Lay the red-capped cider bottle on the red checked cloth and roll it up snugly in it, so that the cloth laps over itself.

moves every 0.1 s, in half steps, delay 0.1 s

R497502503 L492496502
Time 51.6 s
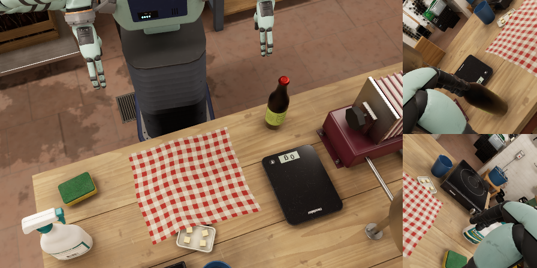C560 R429679406500600500516500401081t513490603i518589604m503590605e354661454 L532702448501600500484501599081t513510603i518411604m503410605e579684516

Le504516491
Le505528478
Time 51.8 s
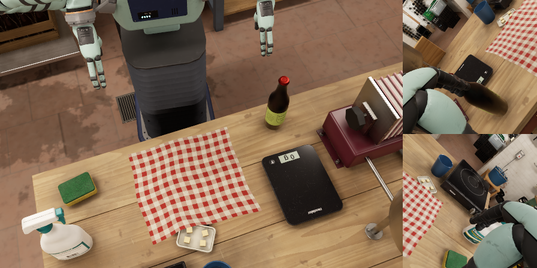C560 R429679406500600500516500401081t513490603i518589604m503590605e354661454 L531702448500600500484500599081t513510603i518411604m503410605e579684516

Le505536472
L494498500e507542471
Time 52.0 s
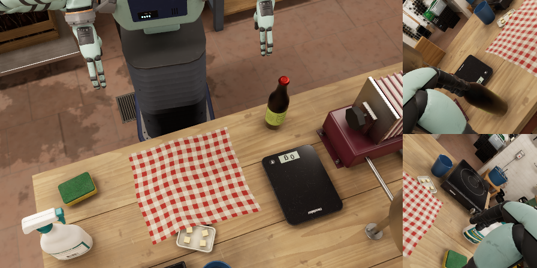C560 R429679406500600500516500401081t513490603i518589604m503590605e354661454 L531702448500600500484500599081t513510603i518411604m503410605e580685514

L513506495499502511500e512564491
L538518488498502523500
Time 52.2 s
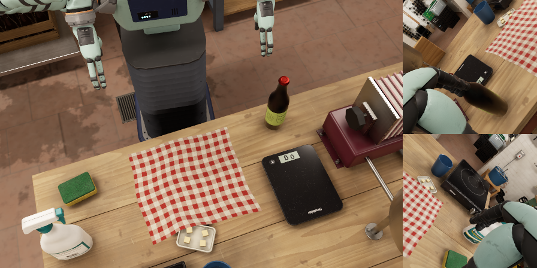C560 R429679406500600500516500401081t513490603i518589604m503590605e354661454 L532702447499600499484500599081t513510603i518411604m503410605e580688512

L556524486497502530500
L563528486498502532500
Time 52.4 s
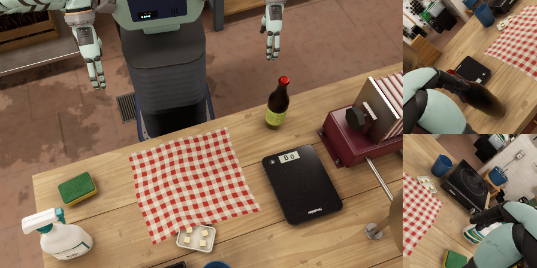C560 R429679406500600500516500401081t513490603i518589604m503590605e354661454 L537704446488599499485500599081t513510603i518411604m503410605e582695515

L564532486498502533500
R494500501 L562532484496502534500
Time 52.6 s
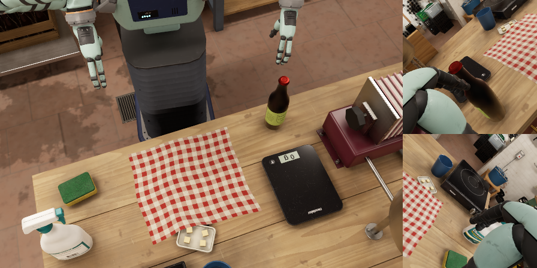C560 R429679406500600500516500401081t513490603i518589604m503590605e354661454 L544707444475597498486499599081t513510603i518411604m503410605e583707516

L562532484496502534500e483608484
L560532485496502534500e478594479
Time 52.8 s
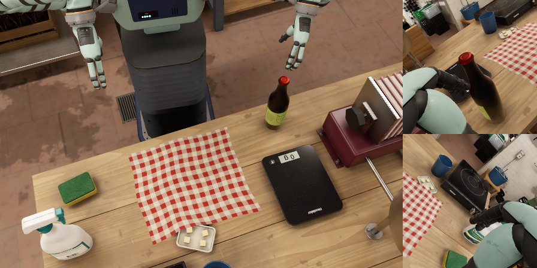C560 R429679406500600500516500401081t513490603i518589604m503590605e354661454 L551711442462593496487499599081t513510603i518411604m503410605e583718517

L552534479496504534500e477576473
L542536471496504532500e474564463
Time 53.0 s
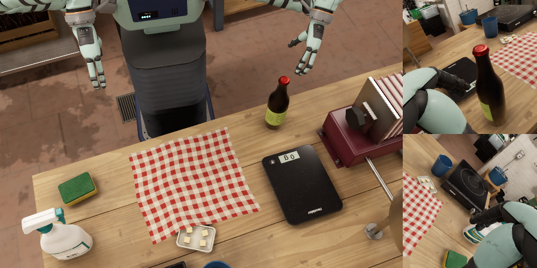C560 R429679406500600500516500401081t513490603i518589604m503590605e354661454 L558714440450587495489499599081t513510603i518411604m503410605e581728516

L530538462498504532500e472556453
L514538451498504533500e467548444
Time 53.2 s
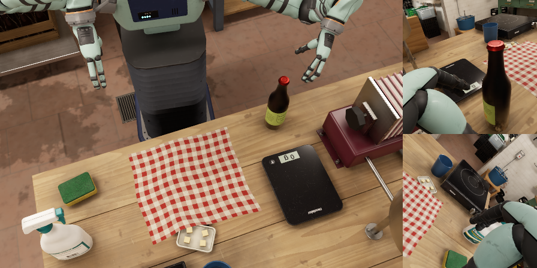C560 R429679406500600500516500401081t513490603i518589604m503590605e354661454 L562718436439579495490499600081t513510603i518411604m503410605e579734514

L507538445496502534500e464544439
L502538444496502534500e461538436
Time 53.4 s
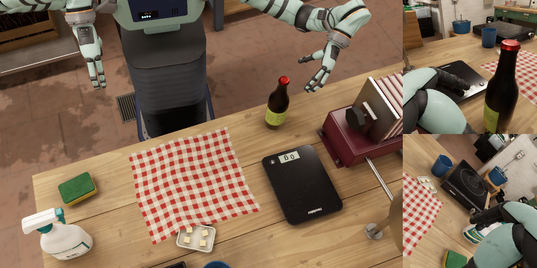C560 R429679406500600500516500401081t513490603i518589604m503590605e354661454 L564722430429570496492498600081t513510603i518411604m503410605e576739510

L501536448496502532500
L500534452497502528500
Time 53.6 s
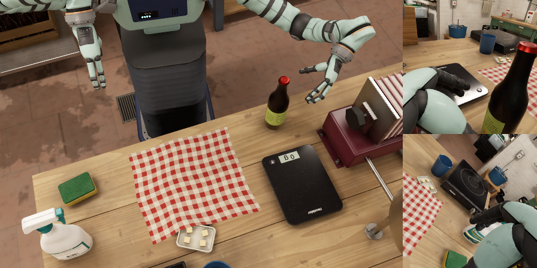C560 R429679406500600500516500401081t513490603i518589604m503590605e354661454 L565726423420560496494499600081t513510603i518411604m503410605e572744504

L498522468497500519500
L497508488
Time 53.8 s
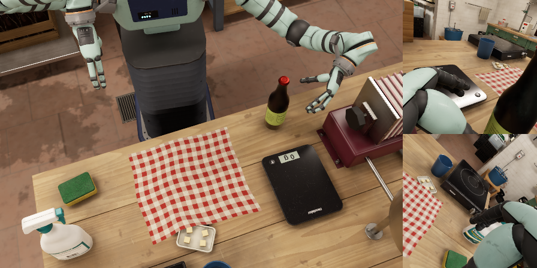C560 R429679406500600500516500401081t513490603i518589604m503590605e354661454 L565730418414552496495499600081t513510603i518411604m503410605e569746499

hold
hold
